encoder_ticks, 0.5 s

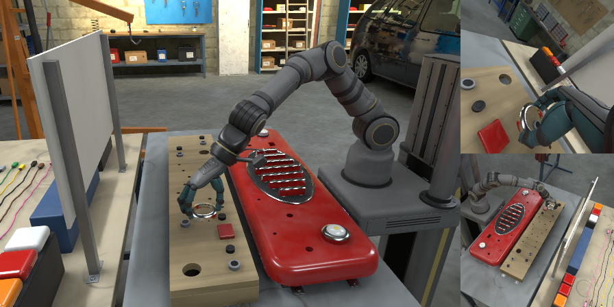R joints 6 37 42 84 -50 36 40, 578 226 965, 0 0 -100, 96 26 0, 51, tips 13 9 104, 18 72 105, 3 72 105. Torso joints 520. Base. Camera 623 846 1374, -15 -90 -41, -99 16 0
2118,2463,2525,3008,1484,2462,2500,51,13,9,104,18,72,105,3,72,105,520,0,0,2048

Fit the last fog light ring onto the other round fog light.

2564,2161,2739,3394,1775,2287,2266,36,14,25,103,17,61,104,3,66,104,521,0,0,2048
